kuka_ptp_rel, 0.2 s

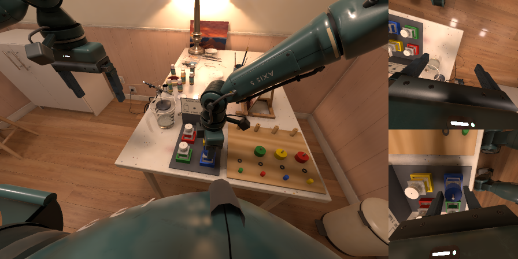R joints 122 -1 -134 101 -56 46 152, 392 8 87, 0 0 -100, -97 -23 0, 48. L joints 112 68 -90 112 106 -106 46, 390 314 270, 0 0 -100, 0 100 0, 110. Torso joints 296. Base. Camera 107 13 492, 66 11 -74, 16 -99 0

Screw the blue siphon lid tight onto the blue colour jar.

R: PTP_REL {A1 -2.74, A2 2.63, A3 3.11, A4 0.02, A5 -4.82, A6 3.32, A7 -20.37}
